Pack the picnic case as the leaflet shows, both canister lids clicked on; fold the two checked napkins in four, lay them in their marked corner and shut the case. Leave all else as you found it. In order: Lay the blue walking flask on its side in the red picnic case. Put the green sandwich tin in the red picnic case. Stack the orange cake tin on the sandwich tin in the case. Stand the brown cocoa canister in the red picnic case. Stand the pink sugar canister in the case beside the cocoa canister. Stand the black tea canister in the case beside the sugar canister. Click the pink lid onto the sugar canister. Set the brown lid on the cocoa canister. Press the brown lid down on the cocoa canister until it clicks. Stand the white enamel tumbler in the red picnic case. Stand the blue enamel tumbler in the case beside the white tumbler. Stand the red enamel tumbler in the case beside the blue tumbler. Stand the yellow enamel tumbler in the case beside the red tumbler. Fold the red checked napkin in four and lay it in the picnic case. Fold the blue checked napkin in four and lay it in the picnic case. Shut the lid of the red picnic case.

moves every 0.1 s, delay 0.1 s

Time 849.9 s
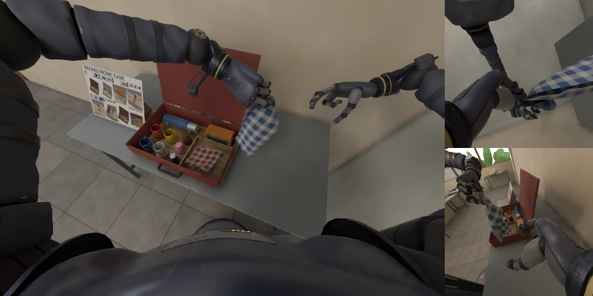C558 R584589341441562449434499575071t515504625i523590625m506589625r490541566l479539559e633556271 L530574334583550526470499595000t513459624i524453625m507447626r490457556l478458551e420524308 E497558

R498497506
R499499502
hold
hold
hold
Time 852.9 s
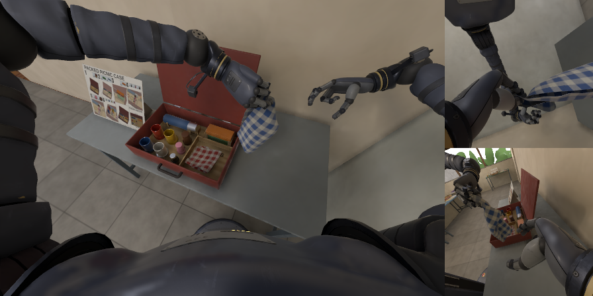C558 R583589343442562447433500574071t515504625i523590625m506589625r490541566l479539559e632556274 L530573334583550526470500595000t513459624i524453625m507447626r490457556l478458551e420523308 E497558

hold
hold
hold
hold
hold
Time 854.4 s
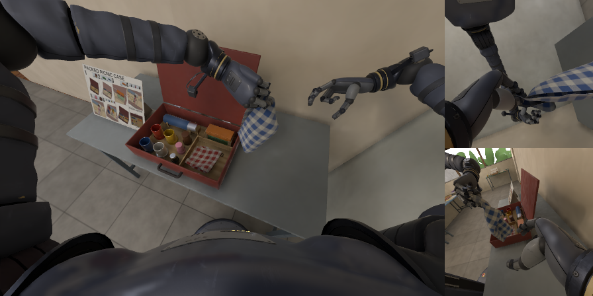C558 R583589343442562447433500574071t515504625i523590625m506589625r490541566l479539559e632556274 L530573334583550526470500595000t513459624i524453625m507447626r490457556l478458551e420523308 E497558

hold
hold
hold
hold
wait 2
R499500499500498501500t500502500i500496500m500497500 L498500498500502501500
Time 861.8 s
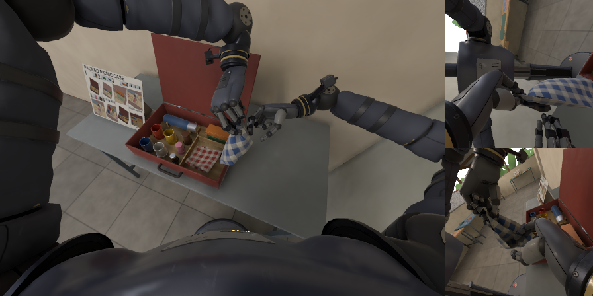C558 R527592318445541427420500560024t515527624i523566625m506567625r490540566l478539560e627567282 L510577311545582464562500578000t512459624i523454624m507447626r490457556l478458551e444513308 E497558

R499501498
R497501496
R496501494
R496501493
R495502492
R495502492
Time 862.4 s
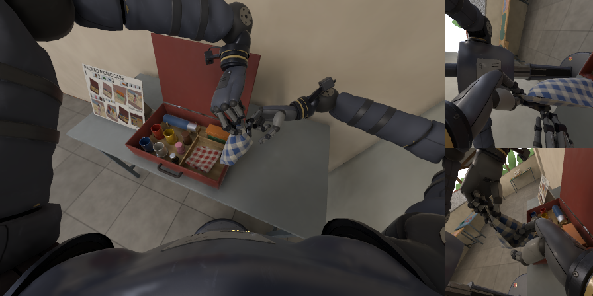C558 R525592316445541427420500560024t515527624i523566625m506567625r490540566l478539560e627567281 L510577311545582464562500578000t512459624i523454624m507447626r490457556l478458551e444513308 E497558

R495502492
R495502492
R495502492
R496502492
R496502493
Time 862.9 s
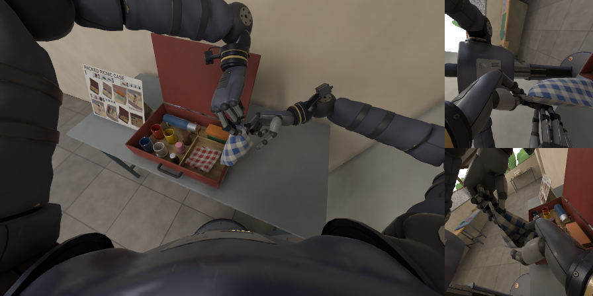C558 R522594311445541427420500560024t515527624i523566625m506567625r490540566l478539560e627567280 L510577311545582464562500578000t512459624i523454624m507447626r490457556l478458551e444513308 E497558

R497501495
R498501497
Re500497501
R500500500
hold
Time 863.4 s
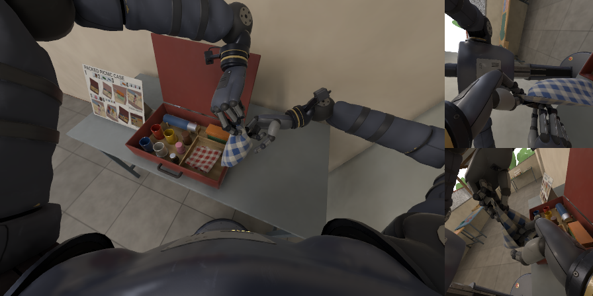C558 R521594309445541427420500560024t515527624i523566625m506567625r490540566l478539560e628567280 L510577311545582464562500578000t512459624i523454624m507447626r490457556l478458551e444513308 E497558

hold
hold
Rt500501500m500499500
R500500498t500505500i500496500m500495500
R500500497
R500500496t500504500i500495500m500495500
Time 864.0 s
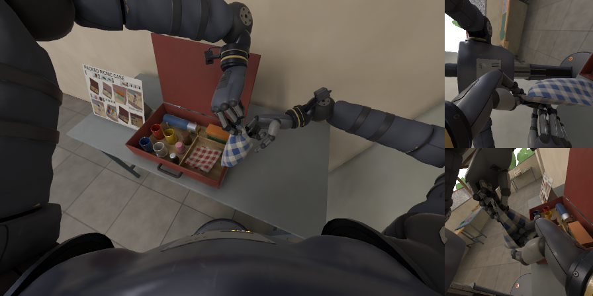C558 R522594309445541427420500560019t515530624i523564625m506564625r490540566l478539560e628567279 L510577311545582464562500578000t512459624i523454624m507447626r490457556l478458551e444513307 E497558

R500500497t500504500i500495500m500495500
R500500498t500504500i500495500m500495500
Rt500504500i500495500m500495500
Rt500504500i500495500m500495500
R500500500t500504500i500495500m500495500
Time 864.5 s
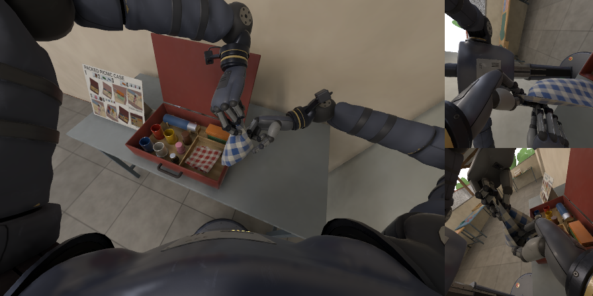C558 R522594308445541427420500560007t515535624i523558625m506557625r490540566l478539560e628566279 L510577311545582464562500578000t512459624i523454624m507447626r490457556l478458551e444513308 E497558

Rt500504500i500495500m500495500
Rt500504500i500494500m500495500
Rt500505500i500494499m500494500
Rt500506499i500494498
Rt500506499i499497499m500497498
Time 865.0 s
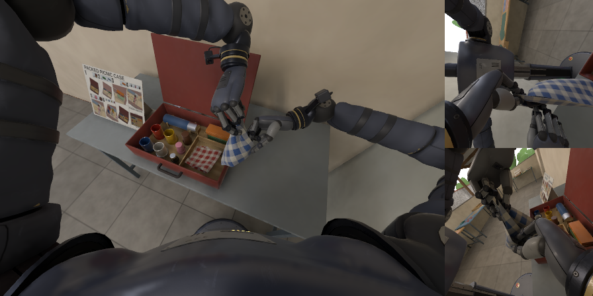C558 R522594308445541427420500560000t516538626i525551626m507551627r490540566l478539560e628566279 L510577311545582464562500578000t512459624i523454624m507447626r490457556l478458551e444513308 E497558

Rt501518494i497492497m499491495r500500498l501500498
Rt503530487i495486494m498485491r500500497l501500497
Rt504538480i493480491m497480488r500500497
Ri493481491m497481488r500500497l501500497
Rr500500497
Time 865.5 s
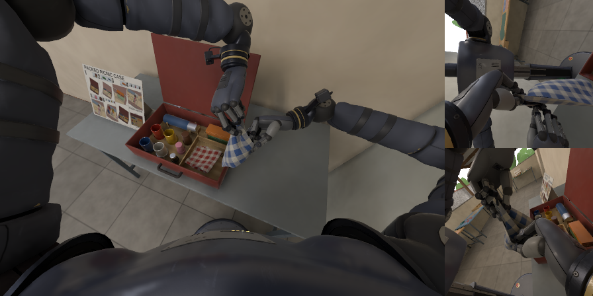C558 R522594308445541427420500560000t517543624i526550626m506547625r490540563l479539557e628566279 L510577311545582464562500578000t512459625i523454624m507447626r490457556l478458551e444513308 E497558

Rr500500497l500500498
Rr500500497l500500498
Rl500500498
Rr500501497l500501498
Rl500501498
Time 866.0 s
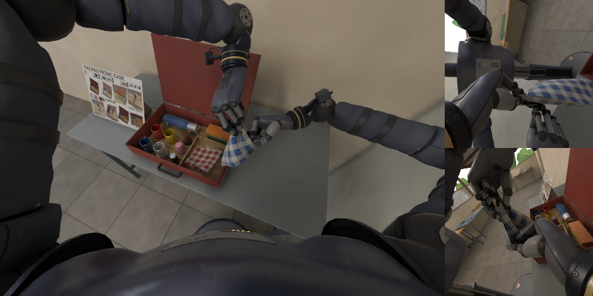C558 R522594308445541427420500560000t517543624i525551626m506547625r490540558l479540553e628566279 L510577311545582464562500578000t512459624i523454624m507447626r490457556l478458551e444513308 E497558

hold
Rr499501499l500501499
Rl500501499
Rr500501499
Rr500501499l500501499 L499499500500499500500
R501501500500500500500 L499499500500498500500
R501501500500501500500r500501499 L499499500500496500500
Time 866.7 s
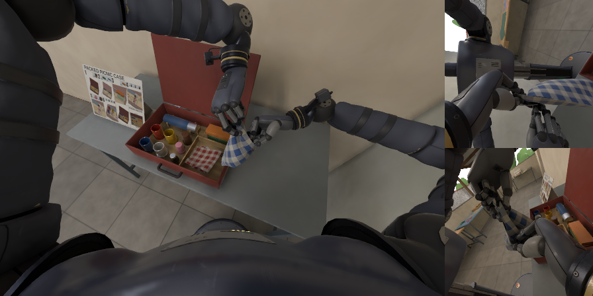C558 R522594308445541427420500560000t517543624i525551626m506547625r490542556l478542551e628566279 L510577311545582464562500579000t512459624i523454624m507447626r490457556l478458551e443513308 E497558

R501501501500502500500 L499499500500495500500
R501500501500503500500 L498499500500494500500
R501500501500503500500 L498499500500493500500e487503501
R501500502500503500500 L499498500500492500500e484506502
R501500503500503500500 L498499500500490501500
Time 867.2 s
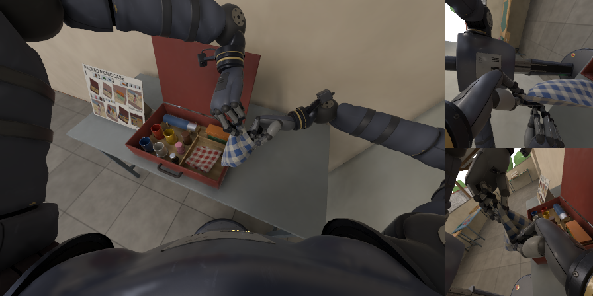C558 R522594309441540430423500564000t517543624i525550626m506547625r490543556l478542551e629566277 L510577311549582470551500586000t512459625i523454624m507447626r490457556l478458551e438514308 E497558

R500499504501503500500 L497499500501489501500
R500498504501503500500 L496499500501489501500
R499498505501503500500 L496499501500488502500
R497498506501503500500 L495500502500487502500e482502498
R496498508502503499500 L493500503500486502500e478504498
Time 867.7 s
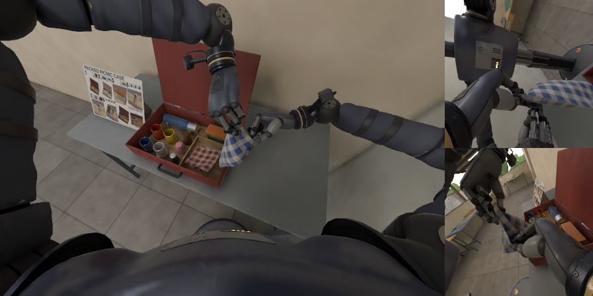C558 R521593312438541434427500568000t517543624i525550626m506547625r490543556l478542551e629566277 L508577312552584483531501595000t512459624i523454624m507447626r490457556l478458551e430513306 E497558

R495497510503502498500 L491500503499486502500
R493497510504502498500 L491500503499485503500
R492497511504502497500 L491500504500485503500
R492496512504501496500 L490500504500484503500
R491496512505501496500 L489501504499484503500
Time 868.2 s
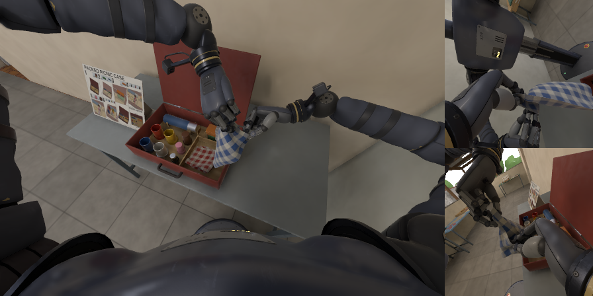C558 R518592318438549439429499571000t517543624i525550626m506547625r490543556l478542551e627565282 L503578315550586497503502600000t512459624i523454624m507447626r490457556l478458551e420512303 E497558

R490496513506500496500 L488501505498484503500
R488496514506499496500 L488500506498484503500
R487495515506499495500 L488501507498483504500
R486495516507499495500 L487501507498483504500
R485495516507498495500e486490520 L487500506498483503500e487492488
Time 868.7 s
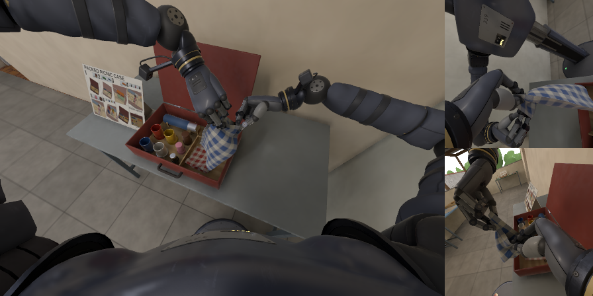C558 R512590326443560444428496569000t517543624i525550626m506546625r490543556l478542551e622563290 L497578318544590508472505596000t512459624i524454624m507447626r490457556l478458551e412509297 E497558

R484495515508497495500 L486500506497484503500e488493488
R483494515508497495500 L486501507497484503500e487497490
R482495516508497495500 L486501508497484503500e483503492
R481495516509497495500 L486501508497484502500e481507493
R481495515509497495500 L486501508496485502500e481508493
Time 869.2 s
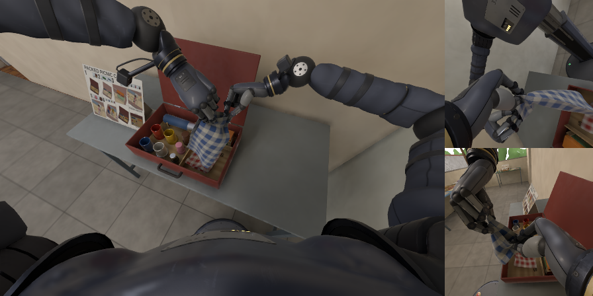C558 R503588335452573451424493564000t517543624i525550626m506546625r490543556l478542551e612558302 L489579323536592515444508583000t513459624i524454624m507447626r490457556l478458551e403509292 E497558

R481495514509497495500 L485501507496485502500e484506492
R481494514509497496500 L486501508497486502500e486504492
R481494514509497496500 L486500508497486502500e485506492
R481494513509497496500 L486500508496487502500e485509494
R480495512509497496500 L486501507496488501500e485510494
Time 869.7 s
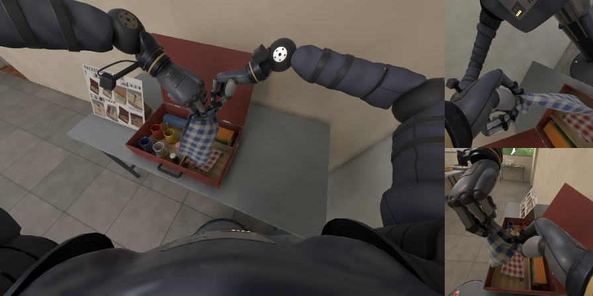C558 R494586342461583460420490559000t517543624i525550626m506546625r490543556l478542551e603554309 L482579327529594517426511566000t513459624i524453624m507447626r490457556l478458551e397511289 E497558

R481496512509497496500 L487501507496489501500e487509494
R482495511509498496500 L487501507496490501500
R484495510508498497500 L488501507497491501500
R485495509508498497500 L489500506497492501500
R486496508508499497500 L489501506497493500500e492506496
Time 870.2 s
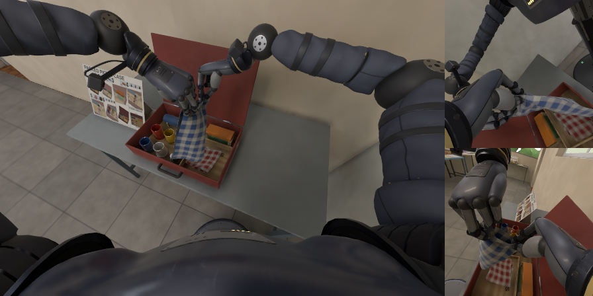C558 R483583349469591473416487552000t517544624i525550626m506546625r490543556l478542551e591548316 L474580331524596515414514549000t513459624i524453624m507447626r490457556l478458551e390515285 E497558

R486496507507499498500 L489501506497494500500e491509497
R487496507507499498500 L489501505497496500500e494507498
R489496507506499498500 L491500505497497500500e497504499
R492496505506499498500 L493500504e498503500
R494497504505500498500 L494500503498500501500
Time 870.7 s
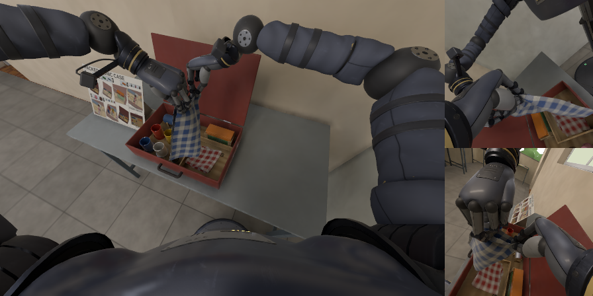C558 R477582353473595483414484549000t517544624i525550626m506546624r490543556l478542551e584544318 L469580334523596512410516541000t513459624i524453624m507447626r490457556l478458551e388518284 E497558

R495498504504500499500 L494501502498500501500
R496498504504500499500 L495501502498500500500
R497498503503500499500 L496500501
R499499503 L498500500
R500499502501500500500 L499500499e499504501
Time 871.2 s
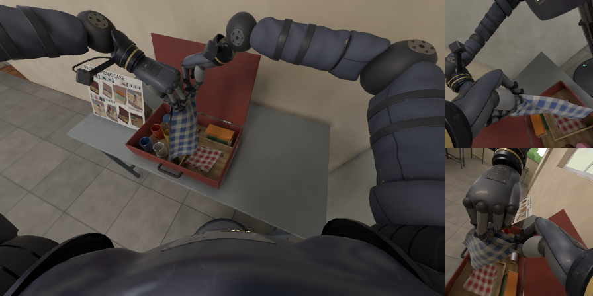C558 R474581354475596488414483548000t517544624i525550626m506546624r490543556l478542551e582543319 L466581336523597510410517540000t513459624i524453624m507447626r490457556l478458551e387519284 E497558

L500500499499501501500e499504501
hold
hold
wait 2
R501500502 L500502498
R501500502501500500500 L500503499
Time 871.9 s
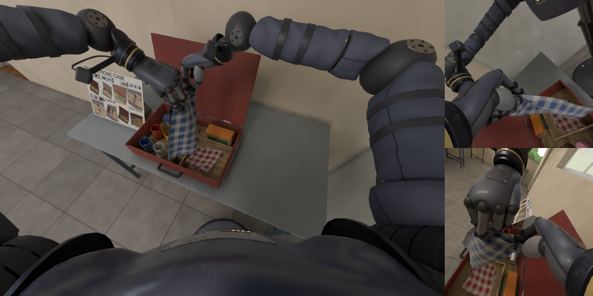C558 R474581354475596489414483547000t517544624i525550626m506546624r490543556l478542551e581543319 L466581336522597510410517541000t513459624i524453624m507447626r490457556l478458551e387520285 E497558

R501500502 L500504500
R501500503 L500504500
R501500503501500499500 L500505501
R500500503 L500505501
R500500503 L499506500
